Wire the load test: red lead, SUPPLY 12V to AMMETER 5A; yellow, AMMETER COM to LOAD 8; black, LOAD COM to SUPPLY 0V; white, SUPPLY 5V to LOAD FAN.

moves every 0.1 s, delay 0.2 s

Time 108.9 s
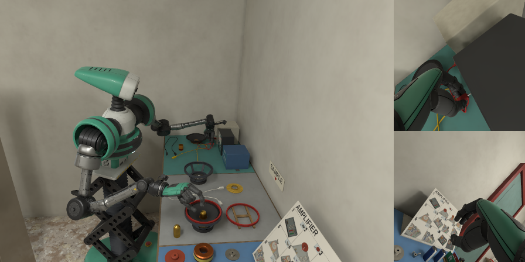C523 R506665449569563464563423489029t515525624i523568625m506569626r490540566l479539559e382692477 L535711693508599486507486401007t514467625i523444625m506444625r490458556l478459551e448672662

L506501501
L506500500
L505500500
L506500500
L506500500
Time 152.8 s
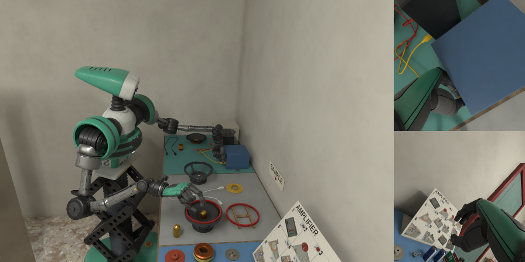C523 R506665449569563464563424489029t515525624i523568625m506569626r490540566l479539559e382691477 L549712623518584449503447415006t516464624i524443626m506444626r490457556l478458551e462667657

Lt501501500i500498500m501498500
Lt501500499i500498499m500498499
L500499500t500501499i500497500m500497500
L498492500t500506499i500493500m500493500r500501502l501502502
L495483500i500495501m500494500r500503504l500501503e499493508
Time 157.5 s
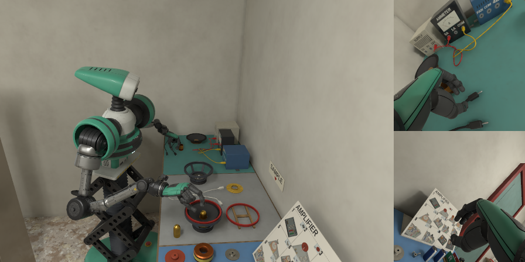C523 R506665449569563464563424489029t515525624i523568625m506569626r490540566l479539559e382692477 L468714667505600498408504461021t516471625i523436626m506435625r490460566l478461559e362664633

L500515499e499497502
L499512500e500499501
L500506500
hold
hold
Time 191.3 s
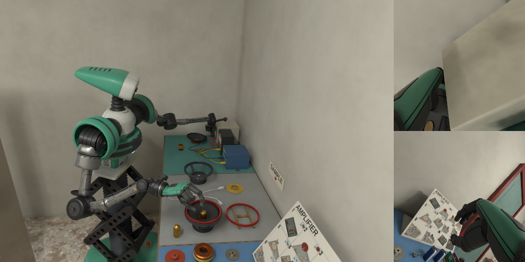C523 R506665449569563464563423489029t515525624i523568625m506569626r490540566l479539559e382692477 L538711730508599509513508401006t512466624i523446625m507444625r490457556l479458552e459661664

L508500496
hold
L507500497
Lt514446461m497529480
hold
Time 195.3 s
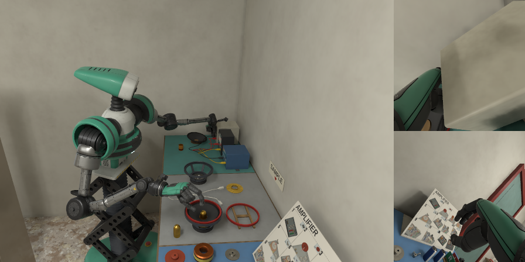C523 R505664449569562464563423489029t515525624i523568625m506569626r490540566l479539559e382692477 L540711729510599510514509401005t513464624i523443626m507443626r490457556l478458551e460661663

hold
hold
L506501499
L503501502
L500501502
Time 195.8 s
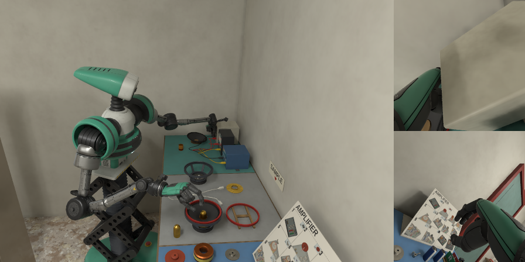C523 R505664449569562464563423489029t515525624i523568625m506569626r490540566l479539559e382692477 L540711729510599510514509401005t513464624i523443626m506443626r490457556l478458551e461661663

L499501502
L499501502
L499501501
hold
hold
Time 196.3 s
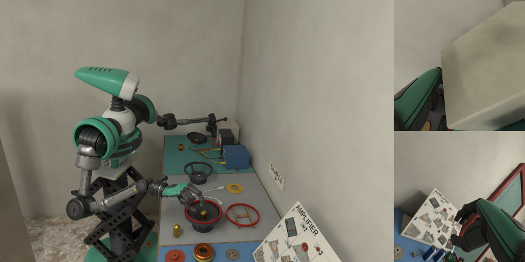C523 R505665449569563464563423489029t515525624i523568625m506569626r490540566l479539559e382692477 L540711729511599510513508401006t514464624i523444626m506443626r490457556l478458551e459662664

hold
hold
L500501502t504468485i497516493m499516492
L501501502t500499500i499500500m500501500
Lt500501500i500499500m499499500
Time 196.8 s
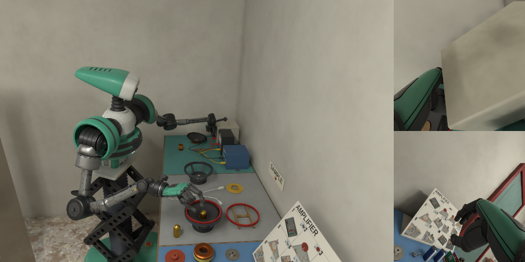C523 R506665449569563464563424489029t515525624i523568625m506569626r490540566l479539559e382692477 L540711729512599510513508401006t514464624i524444626m507443626r490457556l478458551e459662664

Lt500500499i500498500m498498500
Lt500500499i500497500m499498500
L500499500t500500499i500497500m499497500
L498491500t501505500i500493500m499493500r500501502l501502502e496496506
L496481500t501504500r500502506l501502503
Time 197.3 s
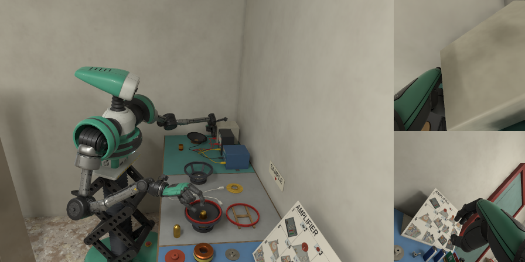C523 R506665449569563464563424489029t515525624i523568625m506569626r490540566l479539559e382692477 L540711730511599510513508401013t514469624i524441626m507441626r490457556l478458551e459662664

L494472500t501502500r500501505l500502506
L494466499499500501500m500499500r500501503
L495459497498500501500t500499500r500500502
L495454493498500500500r500500502l501500502
L494450485497500501500t500499500r500500502
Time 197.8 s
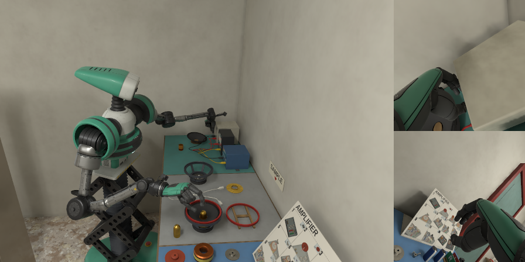C523 R506665449569563464563423489029t515525624i523568625m506569626r490540566l479539559e382691477 L538699729511599509513508401022t515472624i524435626m506435626r490459562l478461557e455659668

L492448477496500501500r500500502l501500502
L491453464495500501500r500500502l500500501
L489462454494500501500
L489477448494500502500r500501501e496505499
L489487448495500502500r500501501e494501502
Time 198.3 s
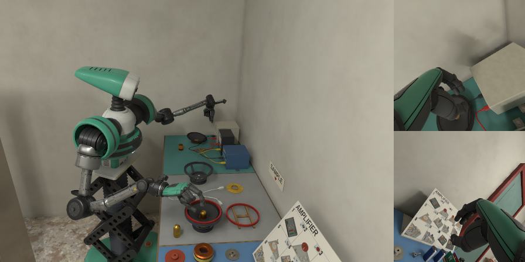C523 R506665449569563464563423489029t515525624i523568625m506569626r490540566l479539559e382691477 L534674717510599503513502401021t515471624i524435626m506435626r490459565l479461559e453655672

L489498446495500501500e484481516
L488506442494500501500e480465524
L487516439493500502500e485467519
L488522439492500502500e492475511
L489526441492500501500e497476507
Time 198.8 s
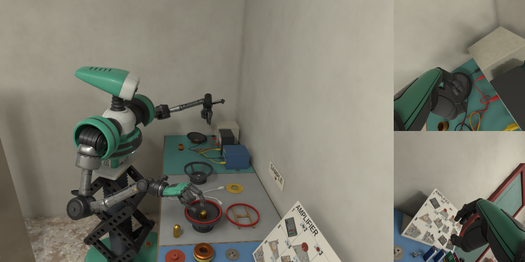C523 R506665449569563464563424489029t515525624i523568625m506569626r490540566l479539559e382691477 L528671688509599495512494401021t515471624i524435626m506435626r490460566l479461559e447649677

L489530444492500500500e500472506
L489534449491500500500e502470505
L490535453489500499500e506467503
L492534459488499499500
L493534463487499498500
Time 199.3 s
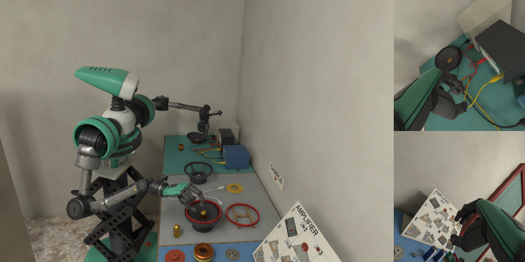C523 R506665449569563464563424489029t515525624i523568625m506569626r490540566l479539559e382691477 L523684661509598485512484402021t515471624i524435626m506435626r490460566l479461559e445635682

L494532469485499497500
L494530473484500497500e489528502
L495527478484500497500e484536501
L496525482484500496500e482536499
L497518488488500497500e484528499
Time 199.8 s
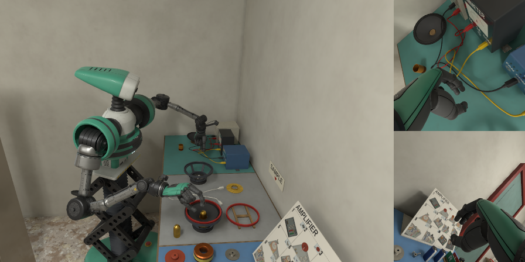C523 R506665449569563464563424489029t515525624i523568625m506569626r490540566l479539559e382692477 L519702641512591460511459409021t515471624i524435626m506435626r490460566l479461559e445632682

hold
L500501499
hold
hold
L507498500
L518496501e517488498
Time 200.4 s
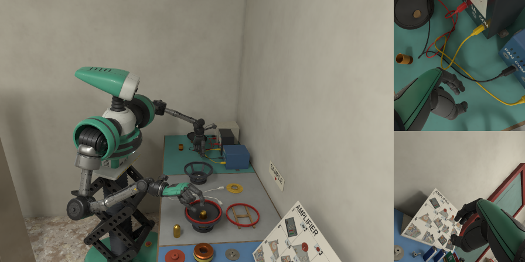C523 R506665449569563464563424489029t515525624i523568625m506569626r490540566l479539559e382692477 L518708636515584448509447416021t515471624i524435626m506435626r490460566l479461559e440643682

L529492504500499499500e518506493
L536489505e518528486
L539488504
L541488504
L538494503
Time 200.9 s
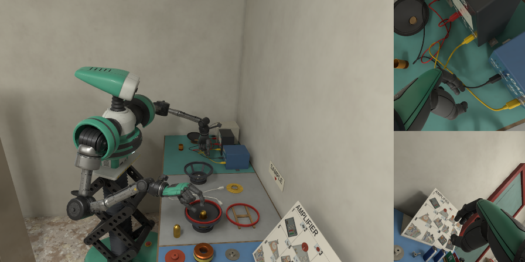C523 R506665449569563464563424489029t515525624i523568625m506569626r490540566l479539559e382692477 L528705638516584449510447416021t515471624i524435626m506435626r490460566l479461559e446645679

L531503503
L523513502
L513518501
L506519501
L503516501
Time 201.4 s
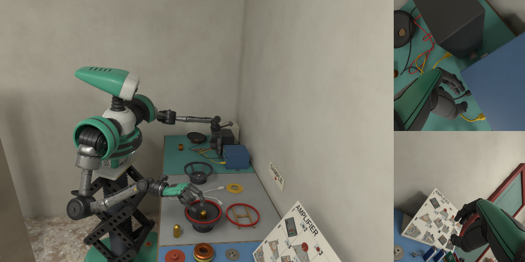C523 R506665449569563464563424489029t515525624i523568625m506569626r490540566l479539559e382692477 L545705640515584448510447416021t515471624i524435626m506435626r490460566l479461559e459656668

L502512500500499499500
L501506500
hold
hold
hold
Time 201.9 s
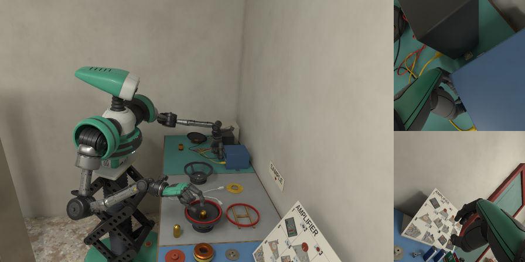C523 R506665449569563464563424489029t515525624i523568625m506569626r490540566l479539559e382692477 L547712640516584449510447416021t515471624i524435626m506435626r490460566l479461559e459659665

hold
L500499500t500496500i500506499m500506499
hold
L500499500501500499500t500496500i500506500m500506500
L500499500t500501500i500504500m500505500
Li500504500m500505500
Li500505500m500503500
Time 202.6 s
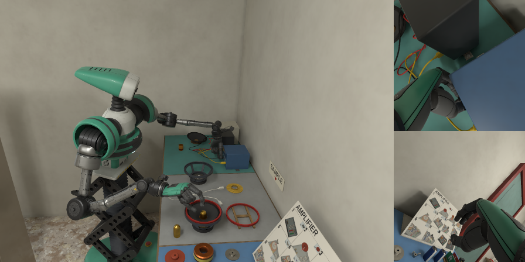C523 R506665449569563464563424489029t515525624i523568625m506569626r490540566l479539559e382692477 L547712640517584449510447416012t515468624i524441625m506441625r490460566l479461559e459659666

Li500505500m500500499
Lt501490498i499503499m499504498r500500499
Lt502481494i498507496m499509496r500500497l501500497
Lt503474490i497511494m499512494
Lt503476491r500500497
Li497513495m499513494r500500497l501500497
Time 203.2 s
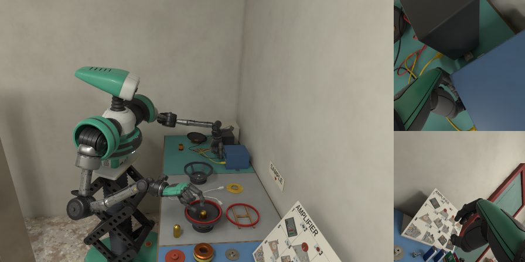C523 R506665449569563464563424489029t515525624i523568625m506569626r490540566l479539559e382692477 L547712640517584449510447416008t515468624i524444626m506444625r490460565l479461559e459659666

Lr500500497
Lr500500497
Li498512495r500500497l500500498
hold
hold
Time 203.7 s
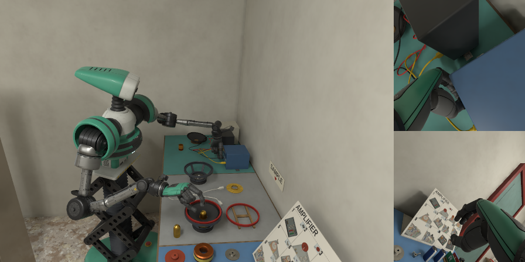C523 R506665449569563464563424489029t515525624i523568625m506569626r490540566l479539559e382692477 L547712640517584449510447416007t515467624i523445625m505445625r491460560l480461554e459659666

L499499500t502476491r499499498l500499499
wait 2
L502498499t504462481i496519491m500519489r500498500l500499499
L504497498t508449466i494527485m499526482
L505497498t509449465i495528484m499527481r500498499l500499499
L506496498t510449464i495530483m498529480
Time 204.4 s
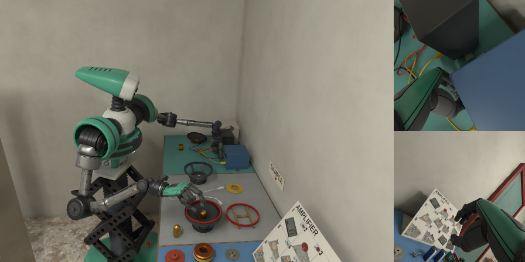C523 R506665449569563464563424489029t515525624i523568625m506569626r490540566l479539559e382692477 L548712640517585449510447416007t514467624i523445625m505445625r490459557l479460552e459659666

L508496498m498529480
L510496498499500499500
hold
Lt511449464i493529483m498529481
hold
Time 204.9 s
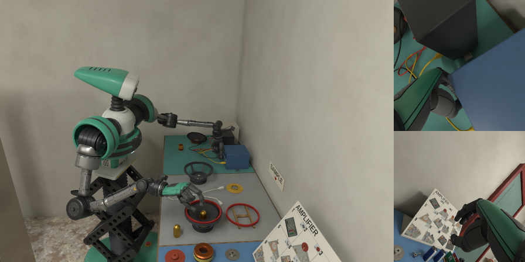C523 R505664449569563464563423489029t515525624i523568625m506569626r490540566l479539559e382692477 L548712640516585450511448415006t514465623i524444626m506444625r490457556l478459551e461660664

hold
L510496498
hold
L511496497
hold
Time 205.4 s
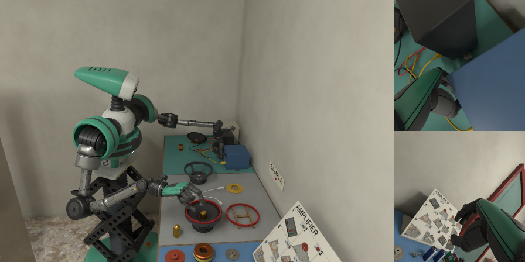C523 R505664449569562464563423489029t515525624i523568625m506569626r490540566l479539559e382692477 L548712640515585449511448416006t513465623i524444626m506444626r490457556l478459551e461660664

hold
L506497499
L503498500
L501499500
L499499500
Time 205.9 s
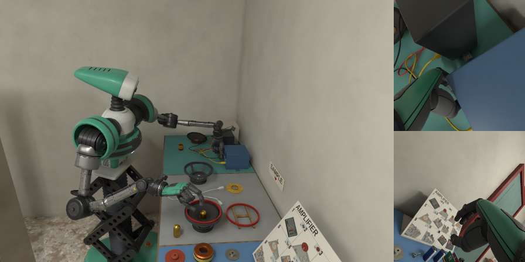C523 R505664449569562464563423489029t515525624i523568625m506569626r490540566l479539559e382692477 L548712640515585449511448416006t513465623i524444626m506444626r490457556l478459551e461660664

L499499500
L499499500
hold
hold
hold
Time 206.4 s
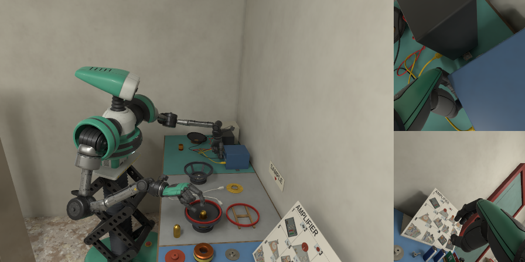C523 R506665449569563464563424489029t515525624i523568625m506569626r490540566l479539559e382692477 L548712640517584449510447416006t514465623i524445626m506444626r490457556l478459551e460659665

L500499500t506457475i494522489m498523486
L501499500t501484495i498508497m500508496
Lt500501500i500499500m499500500
L501499500t500501500m499499500
L501499500t500501500i500498500m499498500
L500498500t500501499i499498499m500498499
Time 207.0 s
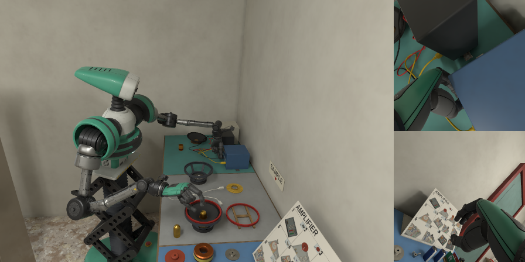C523 R506665449569563464563423489029t515525624i523568625m506569626r490540566l479539559e382692477 L548712640517584449510447416010t514468624i525443626m506443626r490457556l478459551e460659665

L498491500t501504499i500494499m500494499r500501501l500501501
L496482500t501505500i500492499m500492499r500502504l501502503
L494476499502502498500t501502501i499493500m501493499l501502505
L493475498503503495500t500500501i499497500m501497499r500501507
L493476496505506490500i499501500m500501500
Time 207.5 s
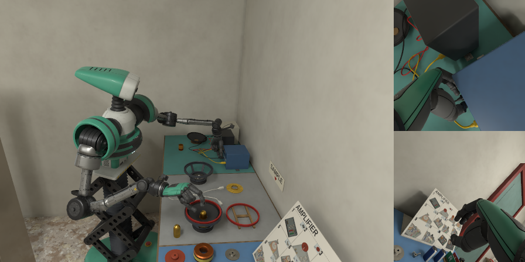C523 R506665449569563464563424489029t515525624i523568625m506569626r490540566l479539559e382692477 L547707640517584449510447416022t515472623i525436625m506435625r490459559l478460553e459658666

L495477493508508486500i500502500r500500504l500500502e485481518
L496477488511510484500r500500502
L497476483513512482500l500500502
L498475477514513481500r500500501
L499476474515513480500l500500502
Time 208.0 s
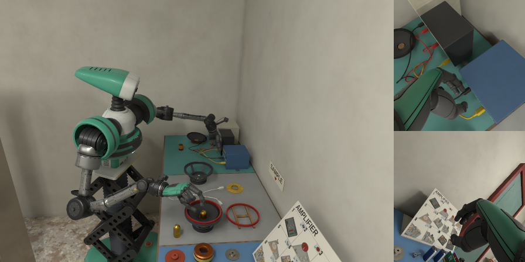C523 R506665449569563464563423489029t515525624i523568625m506569626r490540566l479539559e382691477 L545695636530586458487460409021t515472624i524435625m506435625r490460565l478461557e453650674

L501478472516513480500
L502479471517513481500
L503480471519513481500
L503481471520513482500
L502482471520512483500
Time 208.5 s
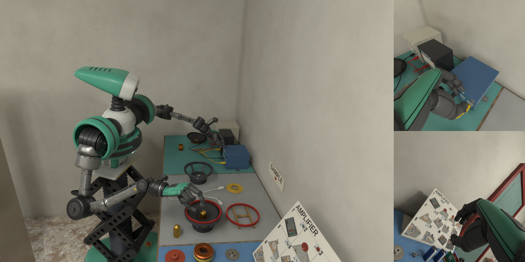C523 R506665449569563464563424489029t515525624i523568625m506569626r490540566l479539559e382692477 L546683623551582474457497410021t515472624i524435625m506435625r490460566l478461559e452648675

L502482471520512483500
L502482474519510485500
L502483476518509486500
L502485480516508488500
L501488483514506491500
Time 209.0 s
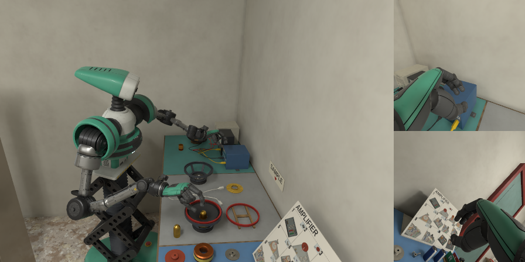C523 R506665449569563464563424489029t515525624i523568625m506569626r490540566l479539559e382692477 L547673609570571489446542427021t515472624i524435625m506435625r490460566l478461559e456656670

L500492491509503495500
L500497497
L500499500500501499500
hold
hold
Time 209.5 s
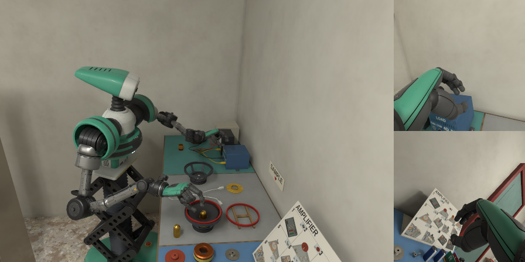C523 R506665449569563464563424489029t515525624i523568625m506569626r490540566l479539559e382692477 L548669603576564495446559440021t515472624i524435625m506435625r490460566l478461559e459659666

hold
hold
L501500501
hold
hold
L500500500
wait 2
R500497500 L500498500
R499491500e501493502 L500491500e494504495
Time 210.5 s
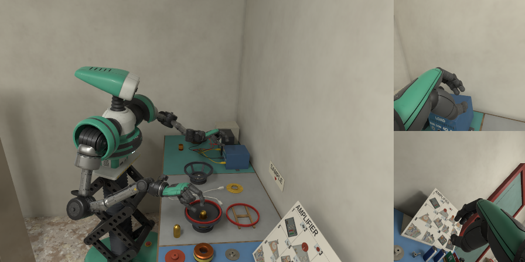C523 R506665449569563464563424489029t515525624i523568625m506569626r490540566l479539559e382691477 L548669604577564494446559440021t515472624i524435625m506435625r490460566l478461559e458659667

R499482500e500485504 L500482501e487506491
R499475500500500499500e501478504 L499475501e483505487
R499472501e502477502 L498472501500499499500e484505485
R500474500e502478502 L499474501e486502484
R501477500e501478502 L501477500e487499485
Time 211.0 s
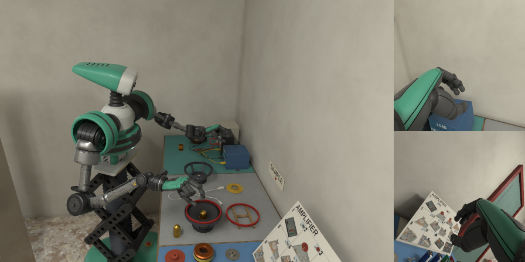C523 R505656449570562464563423489029t515525624i523568625m506569626r490540566l479539559e382686478 L548660604577564494446559440021t515472624i524435625m506435625r490460566l478461559e454660664

R501480500e500478503 L501480500e487497486
R500480500e499478503 L500480500e487496485
R499479500e500478502 L500479501500500500500e486497482
R500479500e500478502 L500479501e485499478
R500482500e500478503 L500482500e483501474
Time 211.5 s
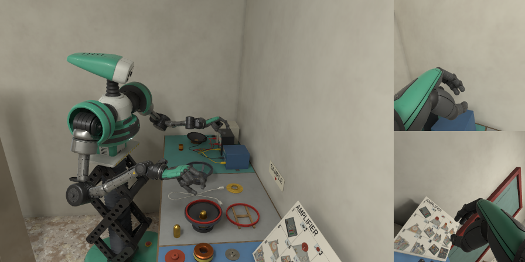C523 R506645449570562464563423489029t515525624i523568625m506569626r490540566l479539559e383675478 L548650604577564495447559439021t515472624i524435625m506435625r490460566l478461559e447660656

R500487500e497479505 L500487500e480501472
R500495500500500501500e498488504 L500494500e482507471
L500499500e489508480
hold
hold
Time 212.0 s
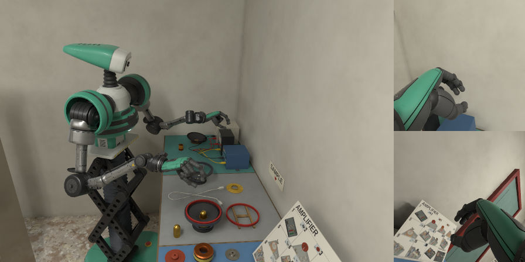C523 R505638449569563464563424489029t515525624i523568625m506569626r490540566l479539559e382664480 L548642604577564494446559440021t515472624i524435625m506435625r490460566l478461559e438660643

L501498501500500500500
hold
B502494497
B506482492
B512467486
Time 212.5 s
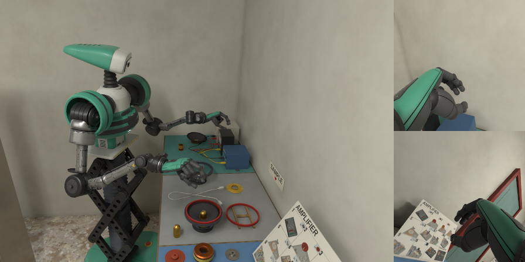C523 R506638449569563464564424489029t515525624i523568625m506569626r490540566l479539559e382665480 L548642604577564494446559440021t515472624i524435625m506435625r490460566l478461559e437662641

B516454480
B519446476
B520442475
B520443475
B517447477
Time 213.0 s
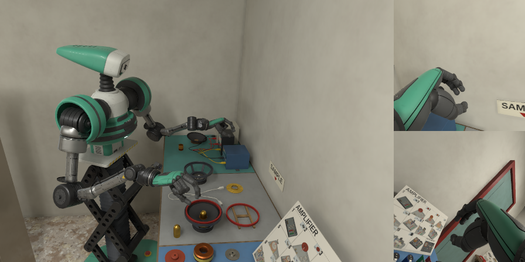C523 R500638425567563460563424485029t515525624i523568625m506569626r490540566l479539559e379665463 L552642577576564490443559443021t515472624i524435625m506435625r490460566l478461559e443662620

B514456480
B511468486
B507483492
hold
L501501507
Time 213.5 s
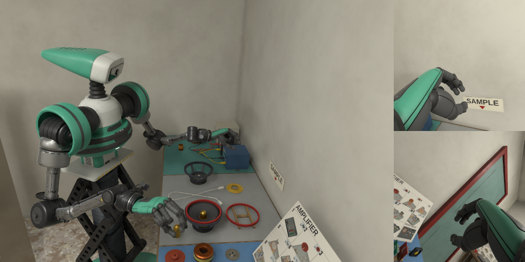C523 R490638388564563456561424480029t515525624i523568625m506569626r490540566l479539559e372665438 L553641536575564485439559448021t515472624i524435625m506435625r490460566l478461559e448662590

hold
hold
hold
hold
hold
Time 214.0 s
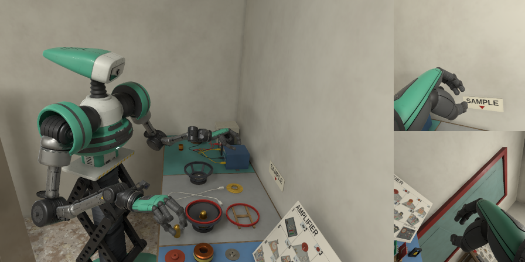C523 R490637390564563455561424480029t515525624i523568625m506569626r490540566l479539559e372665437 L553642537575564484439559447021t515472624i524435625m506435625r490460566l478461559e448662589

hold
hold
hold
L495511497497496505500t500503500i500496500m500496500
L491523494494492510500t500504500
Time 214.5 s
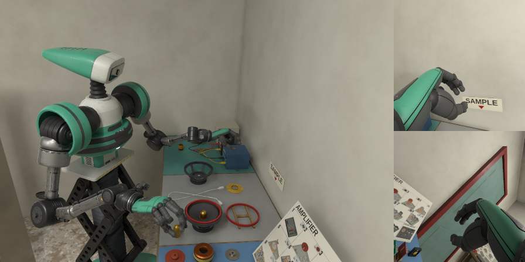C523 R490638389564563455561424480029t515525624i523568625m506569626r490540566l479539559e372665436 L553642537575564484439559447021t515472624i524435625m506435625r490460566l478461559e448662588

L488532493492488514500
L486536493491485516500
L483541492491483518500e496508465
L482545491491481519500e502503471
L482547490492480520500e512498480
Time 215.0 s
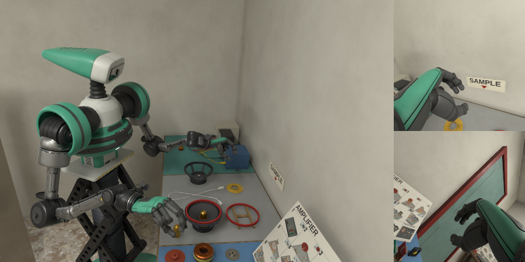C523 R490638389564563455561424480029t515525624i523568625m506569626r490540566l479539559e372665436 L547657534563577488440538430029t515475624i524432625m506431625r490460566l478461559e446666577

L483547491493478520500e514496480
L483547492494477519500e508498471
L483546491495477519500e503498465
L483545491497478518500
L484542491499479516500
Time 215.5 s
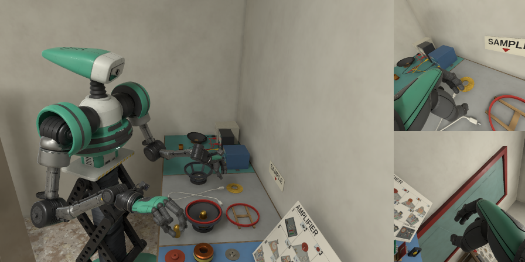C523 R490638389564563455561424480029t515525624i523568625m506569626r490540566l479539559e372665436 L537682530537593496464511407029t515475624i524432625m506431625r490460566l478461559e449666564

L485539493500481514500e508493474
L487534493500483513500e512491481
L490530495501485511500e511491481
L491525496501487509500e507491479
L494515497501492505500
